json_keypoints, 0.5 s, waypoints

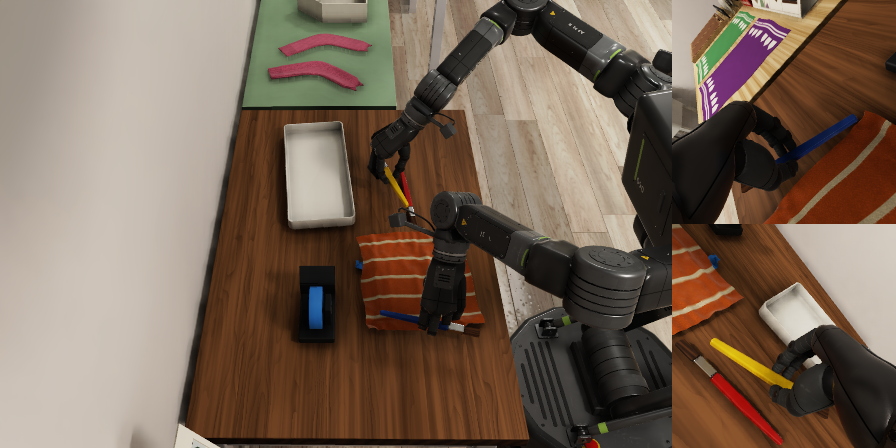R 587 -216 54, 0 0 -100, 95 32 0, 12, tips 15 32 124, 24 59 125, 6 59 125, -10 42 56, -22 42 51. L 552 185 54, 0 0 -100, -28 -96 0, 9, tips 15 -33 124, 24 -57 125, 7 -57 125, -10 -43 56, -22 -42 51. Base. Camera 746 867 1078, -2 -68 -74, -100 5 -1
{"right": {"points": [587.4, -216.7, 173.9, 571.8, -221.5, 53.9, 602.3, -211.3, 53.8], "thumb": [15.3, 31.7, 124.1], "index": [23.5, 58.5, 125.4], "middle": [6.2, 59.2, 125.0], "ring": [-10.0, 42.0, 56.3], "little": [-21.7, 41.7, 50.6]}, "left": {"points": [551.9, 184.4, 174.0, 547.6, 171.0, 54.0, 555.6, 199.0, 54.1], "thumb": [15.0, -32.8, 124.4], "index": [23.8, -56.7, 124.9], "middle": [6.7, -57.2, 125.4], "ring": [-10.4, -42.6, 56.0], "little": [-21.9, -41.8, 50.9]}, "base": [0.0, 0.0, 0.000]}

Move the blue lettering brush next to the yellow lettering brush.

{"right": {"points": [587.2, -216.8, 175.2, 577.3, -219.8, 55.2, 596.5, -213.3, 55.2], "thumb": [16.1, 45.1, 120.1], "index": [22.7, 52.8, 123.2], "middle": [5.5, 52.9, 122.0], "ring": [-10.5, 41.5, 56.9], "little": [-21.3, 41.7, 50.5]}, "left": {"points": [538.7, 117.9, 172.8, 530.7, 110.9, 52.9, 546.0, 123.7, 52.8], "thumb": [15.8, -46.2, 120.4], "index": [22.4, -49.9, 122.4], "middle": [6.0, -49.5, 122.1], "ring": [-9.7, -42.1, 55.8], "little": [-21.5, -41.8, 50.8]}, "base": [0.0, -0.1, 0.000]}
